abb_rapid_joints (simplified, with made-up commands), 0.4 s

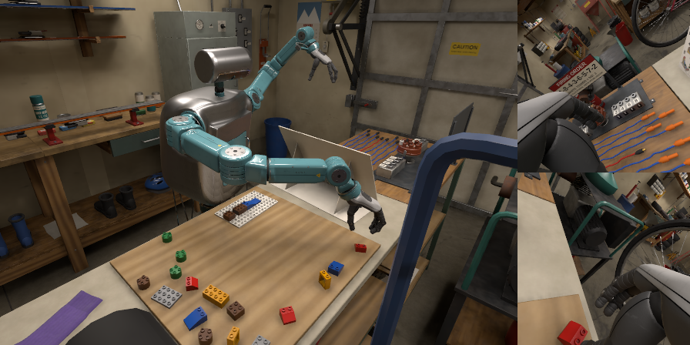R joints 94 26 -85 52 82 -53 6, 706 -194 96, 0 0 -100, 93 37 0, 44, tips 15 17 124, 24 76 125, 6 76 125. L joints 40 108 12 99 109 -94 12, 347 478 407, 0 0 -100, -100 0 0, 96, tips 15 12 123, 21 -106 124, 4 -106 125. Torso joints 293. Base. Camera 760 -1003 657, -40 80 -45, 89 46 1
T_ROB_R: MoveAbsJ [93.7,25.6,-85.1,52.2,81.9,-53.2,5.7], v10, fine, tool0;
T_ROB_R: g_MoveTo 43.6;
T_ROB_R: Set_thumb [15.3,17.5,124.2];
T_ROB_R: Set_index [23.7,76.2,125.4];
T_ROB_R: Set_middle [6.1,75.8,125.3];
T_ROB_L: MoveAbsJ [40.2,108.2,12.5,98.7,109.1,-94.1,12.2], v10, fine, tool0;
T_ROB_L: g_MoveTo 96.0;
T_ROB_L: Set_thumb [15.1,12.0,123.1];
T_ROB_L: Set_index [21.2,-105.6,124.2];
T_ROB_L: Set_middle [4.1,-106.2,125.3];
Set_torso [292.7];
Set_base [0.0,0.0,0.0];

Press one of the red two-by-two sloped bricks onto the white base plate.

T_ROB_R: MoveAbsJ [92.4,23.3,-85.7,48.1,80.1,-51.2,8.1], v50, fine, tool0;
T_ROB_R: g_MoveTo 44.1;
T_ROB_R: Set_thumb [15.2,17.6,124.3];
T_ROB_R: Set_index [23.7,75.7,125.5];
T_ROB_R: Set_middle [6.0,76.0,125.3];
T_ROB_L: MoveAbsJ [40.2,108.2,12.5,98.6,109.1,-94.2,12.1], v10, fine, tool0;
Set_base [-0.1,0.0,0.0];
